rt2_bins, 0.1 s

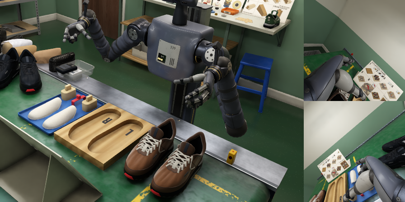R 388 -348 1071, 46 84 -29, 86 -50 -7, 72, tips 15 -12 123, 16 105 124, 6 43 74, -10 40 67, -21 39 60. L 493 312 1104, 77 -59 -24, -60 -80 2, 96, tips 15 12 123, 21 -106 124, 4 -106 125, -13 -107 122, -28 -104 102. Base. Camera 1322 759 1608, -71 -49 -51, -61 79 9

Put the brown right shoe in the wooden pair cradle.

0 132 135 127 119 124 138 65 128 128 128 128 128 128 128 128 128 128 128 128 128 128 128 128 128 128 128 128 128 0 128 128 128 128 128 128 128 128 128 128 128 128 128 128 128 128 128 128
